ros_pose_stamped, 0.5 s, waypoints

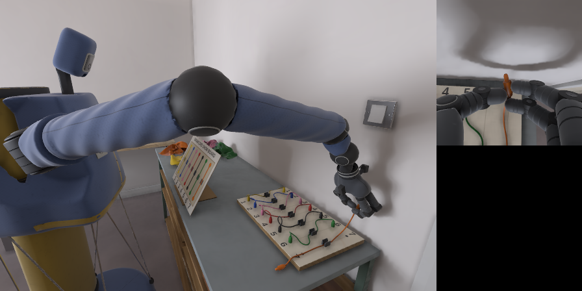R 1096 -323 124, 46 12 -88, 24 -97 0, 0, tips 0 -15 158, 15 11 160, -15 4 159. Base. Camera 519 -889 566, 13 95 -29, 99 -14 -1
pose: {position: {x: 1.0961, y: -0.3235, z: 0.1238}, orientation: {x: -0.963, y: -0.119, z: -0.241, w: 0.032}}
gripper: {position: 0.0004}
thumb: {thumb_x: 0.0000, thumb_y: -0.0150, thumb_z: 0.1584}
index: {index_x: 0.0152, index_y: 0.0115, index_z: 0.1601}
middle: {middle_x: -0.0152, middle_y: 0.0043, middle_z: 0.1590}
base: {forward: 0.0000, left: 0.0000, turn_left: 0.000}

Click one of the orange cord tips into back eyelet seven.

pose: {position: {x: 1.0653, y: -0.2935, z: 0.0977}, orientation: {x: -0.969, y: 0.145, z: -0.177, w: 0.095}}
gripper: {position: 0.0001}
thumb: {thumb_x: 0.0000, thumb_y: -0.0138, thumb_z: 0.1575}
index: {index_x: 0.0152, index_y: 0.0090, index_z: 0.1589}
middle: {middle_x: -0.0152, middle_y: 0.0041, middle_z: 0.1589}
base: {forward: -0.0001, left: -0.0001, turn_left: 0.000}
